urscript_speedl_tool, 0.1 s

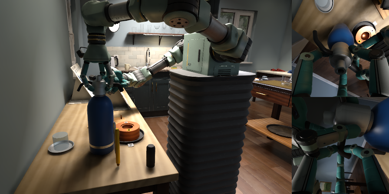R -103 129 654, 31 0 -95, 36 93 12, 15, tips 0 -14 145, 13 10 146, -14 9 146. L -169 134 631, -1 100 0, 3 0 100, 43, tips 0 29 145, 18 -22 144, -30 -6 145. Base. Camera 391, 0 26 97, 100 -1 0

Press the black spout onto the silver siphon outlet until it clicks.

speedl(in_tool([0.016, 0.000, -0.005, 0.00, 0.00, 0.00]), a=5) # right
rq_move(255) # right
set_thumb([0.000, 0.000, 0.000]) # right
set_index([0.000, 0.000, 0.000]) # right
set_middle([0.000, 0.000, 0.000]) # right
speedl(in_tool([-0.019, 0.011, -0.001, 0.00, 0.00, 0.00]), a=5) # left
rq_move(206) # left
set_thumb([0.000, 0.000, 0.000]) # left
set_index([-0.010, 0.003, -0.012]) # left
set_middle([0.000, 0.000, 0.000]) # left
set_base([0.000, 0.000, 0.00])
